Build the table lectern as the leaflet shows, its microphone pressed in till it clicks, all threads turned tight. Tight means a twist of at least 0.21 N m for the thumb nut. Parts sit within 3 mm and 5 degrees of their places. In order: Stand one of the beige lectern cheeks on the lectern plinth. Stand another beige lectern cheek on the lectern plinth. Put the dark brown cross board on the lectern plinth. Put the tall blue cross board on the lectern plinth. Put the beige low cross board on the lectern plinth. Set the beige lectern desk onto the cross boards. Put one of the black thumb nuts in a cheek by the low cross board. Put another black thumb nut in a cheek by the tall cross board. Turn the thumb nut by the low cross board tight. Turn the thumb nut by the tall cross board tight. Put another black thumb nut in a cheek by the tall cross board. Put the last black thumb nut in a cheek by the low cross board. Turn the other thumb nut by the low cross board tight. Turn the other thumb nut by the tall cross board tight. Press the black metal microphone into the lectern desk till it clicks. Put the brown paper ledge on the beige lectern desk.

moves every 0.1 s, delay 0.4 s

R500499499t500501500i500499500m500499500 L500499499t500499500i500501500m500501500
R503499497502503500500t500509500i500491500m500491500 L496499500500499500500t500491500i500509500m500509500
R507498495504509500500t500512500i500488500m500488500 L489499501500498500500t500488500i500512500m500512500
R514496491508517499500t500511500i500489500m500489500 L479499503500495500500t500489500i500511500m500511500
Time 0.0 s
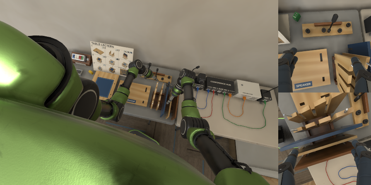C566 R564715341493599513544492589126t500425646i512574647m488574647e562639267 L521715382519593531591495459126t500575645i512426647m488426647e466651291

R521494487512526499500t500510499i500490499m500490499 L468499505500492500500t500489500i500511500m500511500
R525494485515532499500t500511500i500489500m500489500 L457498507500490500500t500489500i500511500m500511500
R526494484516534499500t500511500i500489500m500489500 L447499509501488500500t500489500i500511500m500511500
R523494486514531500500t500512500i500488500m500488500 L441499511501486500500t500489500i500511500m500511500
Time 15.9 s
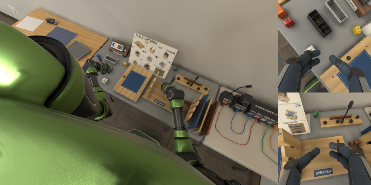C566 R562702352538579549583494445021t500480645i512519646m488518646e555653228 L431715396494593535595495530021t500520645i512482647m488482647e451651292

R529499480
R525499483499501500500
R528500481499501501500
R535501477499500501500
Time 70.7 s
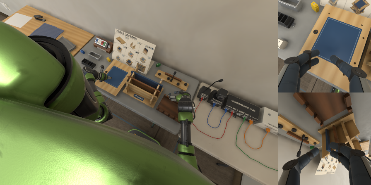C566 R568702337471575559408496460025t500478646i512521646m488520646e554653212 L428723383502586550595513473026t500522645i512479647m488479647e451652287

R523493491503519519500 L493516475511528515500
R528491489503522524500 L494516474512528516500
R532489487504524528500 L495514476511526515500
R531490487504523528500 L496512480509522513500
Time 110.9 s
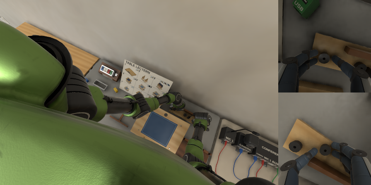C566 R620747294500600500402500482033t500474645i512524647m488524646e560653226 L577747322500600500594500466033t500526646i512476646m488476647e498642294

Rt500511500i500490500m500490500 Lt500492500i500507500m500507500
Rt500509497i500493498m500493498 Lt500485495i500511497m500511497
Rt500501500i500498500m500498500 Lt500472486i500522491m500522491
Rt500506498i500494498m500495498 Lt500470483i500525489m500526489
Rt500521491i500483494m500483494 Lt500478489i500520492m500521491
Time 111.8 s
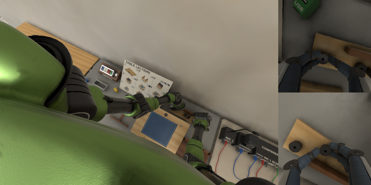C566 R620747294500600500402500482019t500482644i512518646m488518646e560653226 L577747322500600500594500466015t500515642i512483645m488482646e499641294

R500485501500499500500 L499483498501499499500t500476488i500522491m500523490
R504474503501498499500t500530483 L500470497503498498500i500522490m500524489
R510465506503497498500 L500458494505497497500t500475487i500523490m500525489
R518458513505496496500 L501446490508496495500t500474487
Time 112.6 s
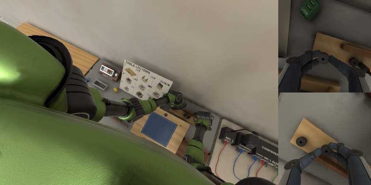C566 R622738296502600502402502480015t500485643i512517646m488517646e558653223 L578737321503600504595499468015t500516643i512484645m488483646e487648286

R534451525509492493500 L503447487511493492500
R534452525509492493500 L502460490509495494500
R534453524509493493500 L501472493506497496500
R530458521507493494500 L501484496
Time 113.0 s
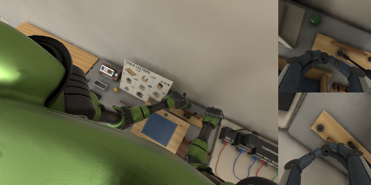C566 R632724303507599510404510473015t500485643i512517646m488517646e560653225 L579717318511598518597494475015t500515643i512484645m488483646e477651280

R525463518507494495500
R518472514505495496500
R513480510504497497500i500470485m500470485 L499499499
R507488505
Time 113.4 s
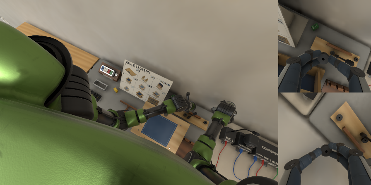C566 R644707312514597521408521466015t500485643i512517646m488517646e564653229 L580702314517594529597489480015t500515643i512484645m488483646e471653276

hold
hold
hold
hold
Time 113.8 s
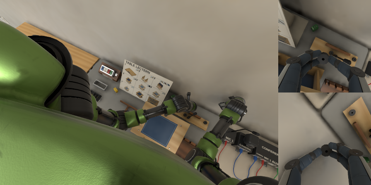C566 R651697317517594529412528462014t500486643i512517646m488517646e567652231 L581700314517594530597489481015t500515643i512484645m488483646e471653276

R501497505499499500500
L500500501
L500501502
Lt500471484i500527486m500529485
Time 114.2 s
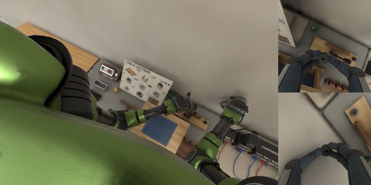C565 R652696318518594530412529463014t500486643i512517646m488517646e568652232 L581700314517594530597489481015t500515643i512484645m488483646e472653277

Rt500529484
hold
hold
R501495505 L499497500
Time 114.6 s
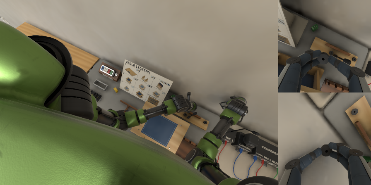C565 R652696318518593531412529463014t500486643i512517646m488517646e567652232 L581700314517594530597489480015t500515643i512484645m488483646e472653277

R501489505e505490505 L499491500e499492500
R501481505e504482505 L499484500e499484500
R501475505e504477505 L499480500e499478500
R501479505t500531480i500471486m500471486e505480505 L498483500e499482500
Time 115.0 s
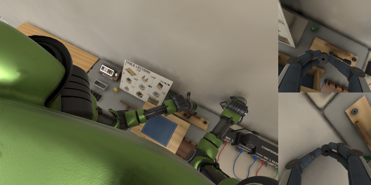C565 R652696318518593531412529463014t500486643i512517646m488517646e567652232 L581700315517594530597489481015t500516643i512484645m488483645e472653277

R501487505
hold
hold
hold
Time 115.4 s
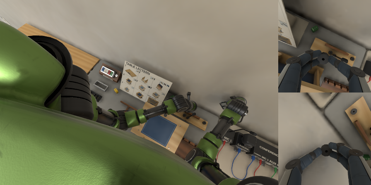C565 R652696318518593531412529463014t500486644i512517646m488517646e567652232 L581700314517594530597489480015t500516643i512484645m488483645e472653277

B497502500
B490507500
B482513500
B473519499
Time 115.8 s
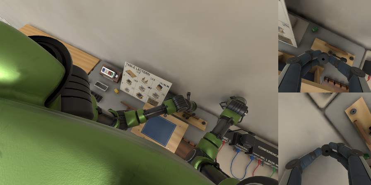C565 R652696318518594531412529463014t500486643i512518646m488518646e567652232 L581700314517594530597489480015t500516643i512484645m488483645e472653277

L494497498501500499500 B465525499
B457530499
B452534499
Lt500472485i500528486 B449536499
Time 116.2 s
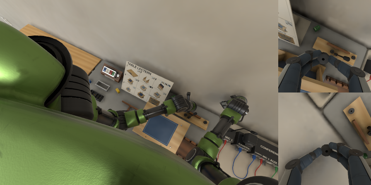C566 R651696318518594530412529462014t500486643i512518646m488518646e565651230 L579701313516594530597489481015t500516643i512484645m488483645e468653274

B446538499
B445539499
B445539499
B447538499
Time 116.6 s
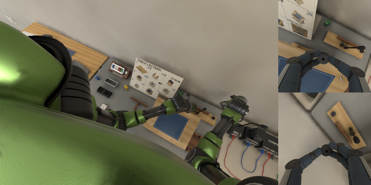C566 R652695318518594530412529462014t500486643i512518646m488518646e568652232 L580700314517594531597489480015t500516643i512484645m488483645e471653276

B449536499
B454533500
Rt500530482i500470485m500470485 B459529500
B466524499
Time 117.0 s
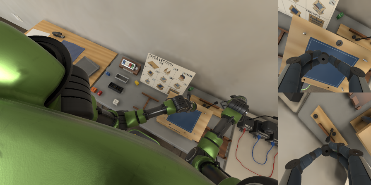C566 R653696318518594530412529462014t500486643i512518646m488518646e568651232 L581700314517594531597489480015t500516643i512484645m488483645e471653276

B474518499
B483512500
B491507500
hold
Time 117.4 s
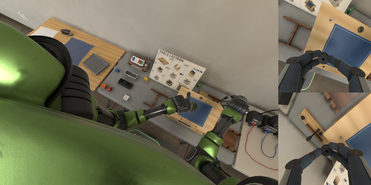C565 R653695319518594530412529462014t500486643i512518646m488518646e570651233 L582700314517594531597488480015t500516643i512484645m488483645e473653277

hold
hold
hold
hold
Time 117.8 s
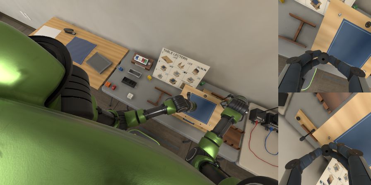C565 R653695319518594530412529462014t500486643i512518646m488518646e569651233 L581700314517594531597488480015t500516643i512484645m488483645e472653276

hold
Lt500472486i500528485m500530484
hold
hold
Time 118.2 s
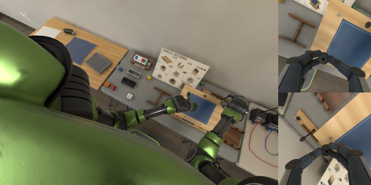C566 R652696318517594530412528462014t500486643i512518646m488518646e567651232 L580700314517594531597489480015t500516643i512484645m488483645e470653276

R498504498 L499505498
R496509495 L497512496
R494517494 L495523493500499500500t500470484i500526486m500528485
R494521495500499500500 L494532492499499500500
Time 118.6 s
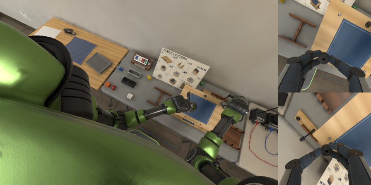C566 R653696319518594530412529462014t500486643i512518646m488518646e568651232 L581700314517594531597489480015t500517644i512485645m488484645e471653276

R496522497 L495538492
R499518500 L496538495
L498531498
L499522501
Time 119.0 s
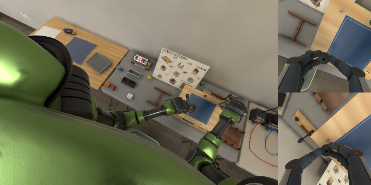C566 R651701317517594530412528461014t500486643i512518646m488518646e567652231 L580707312517594531598489481015t500517644i512485644m488484645e470653275

R499500499 L500512501
R498499499 L499505500
hold
hold
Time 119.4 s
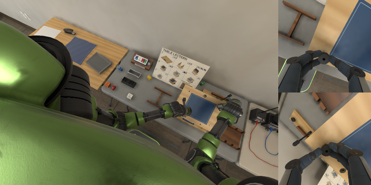C566 R651706317517594530412528461014t500486643i512518646m488518646e567652231 L579719311517594530598489481015t500517644i512485644m488484645e470653275

L499499499500499500500
hold
L499499500
hold
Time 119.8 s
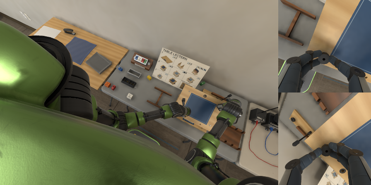C566 R651706317517594530412528461014t500486643i512518646m488518646e567652231 L579720311517594530598489481015t500517644i512485644m488484645e471653276

hold
hold
Rt500529483 L499499499
L498499498
hold
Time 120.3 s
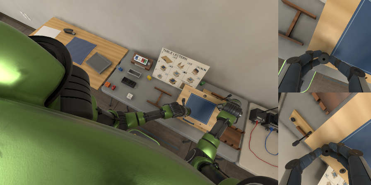C566 R651706317517594530412528461014t500486643i512518646m488518646e567652231 L579720312516594530598489482015t500517644i512485644m488484645e471653276

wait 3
R500499500500500501500 L500501500
R500500500499500502500 L501503501499500501500
R501500500499499503500 L502505502499500502500
R502501501498499505500 L502506503
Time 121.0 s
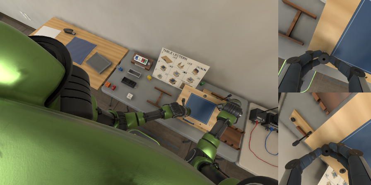C566 R651706317517594530412528461014t500486643i512518646m488518646e567652231 L579720311516594530598489482015t500517644i512485644m488484645e471653275

R503502502497499506500 L501506502
R502503502 L500505502
R500504501498499503500 L500505501
R500504501 L500505501
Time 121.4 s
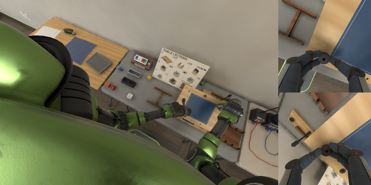C566 R652706317514595528412525460014t500486643i512518646m488518646e569651232 L580722312515594529598490482015t500517644i512485644m488484645e473652276

R500505501 L499505501
R500505502
R500505501
hold
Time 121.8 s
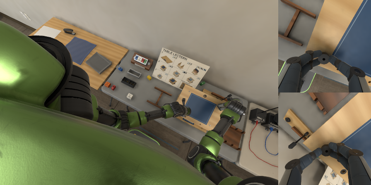C566 R652708318509596526411519458014t500486643i512518646m488518646e571650235 L580724312514595529598490482015t500517644i512485644m488484645e474652276

R499501500
hold
hold
R498500499502511502500t500527485i500472485m500471485 L499500499502510503500t500470485i500525487m500527486
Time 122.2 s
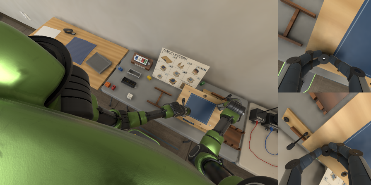C566 R653710319509596526411519458014t500486643i512517646m488518646e572650235 L580725313515595529598490482015t500517644i512485644m488485645e474652277

R498500499505523505500t500523489i500475488m500475488 L499500499504522506500t500471486i500524488m500526487
R498500498508538509500t500520491i500478490m500477490 L498500498507537511500
R498500498509548512500t500520491i500480491m500479491 L498500498508548514500t500473487i500523489m500525488
R498500498510557514500t500519492i500481492m500480492 L498500498509557517500
R498500499510562516500t500518492i500482492m500481492 L498499498510562519500t500474488i500522490m500523489
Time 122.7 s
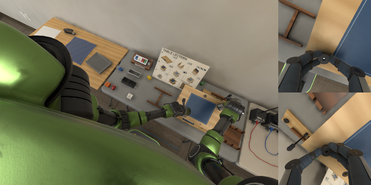C566 R653710319509596527407518469015t500485643i512517646m488517646e572650236 L580725313515594530596494472015t500517644i512485644m488485645e475652277

R498500499510566517500 L498499498511565520500
R498500500510567518500t500518493i500483493m500482493 L498499498511566520500t500475488i500521490
R498500500510567519500t500518492 L498499499510566521500m500522489
R498499501509567520500 L498499499511566522500
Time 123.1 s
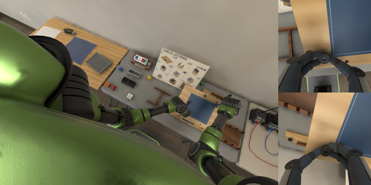C566 R652710318512594532405502531015t500484644i512517646m488517646e573649240 L580725313516594531561515422015t500517644i512485645m488485645e481650280

R498499501510566521500t500518492m500483493 L498499499511566522500
R499499501510566522500 L498499499511565522500
R499499501512566522500 L498499499511565522500
R498499501512566522500t500520491 L498499499512565521500
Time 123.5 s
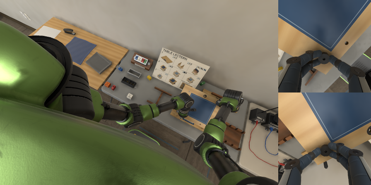C566 R652710318517593531458478588016t500484644i512516645m488517646e580644249 L580725312517594531482534408015t500517644i512485645m488485645e494646284

R498499501512565522500 L498499499512566521500
R499499501512565522500 L498499500512566521500
R499499501513565522500 L498499500512566522500
R499499501513566521500 L499499500512565521500
